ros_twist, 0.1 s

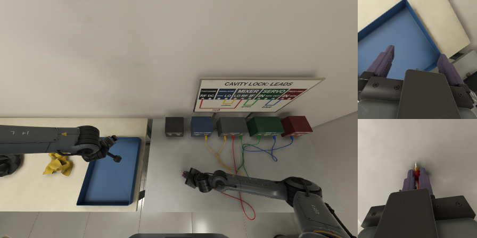R 235 -43 17, 19 40 -90, 91 -42 0, 12. L 380 387 230, 33 33 -88, 71 -70 0, 94. Base. Head 0 64. Camera 222 0 872, 44 0 -90, 0 -100 0

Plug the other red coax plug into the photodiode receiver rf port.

right_twist: {linear: {x: 0.015, y: 0.010, z: 0.075}, angular: {x: 0.00, y: 0.00, z: -0.04}}
right_gripper: {position: 0.000}
left_twist: {linear: {x: 0.000, y: 0.000, z: 0.000}, angular: {x: 0.00, y: 0.00, z: 0.00}}
left_gripper: {position: 0.094}
cmd_vel: {linear: {x: 0.000, y: 0.000}, angular: {z: 0.00}}
head: {pan: 0.00, tilt: 0.00}
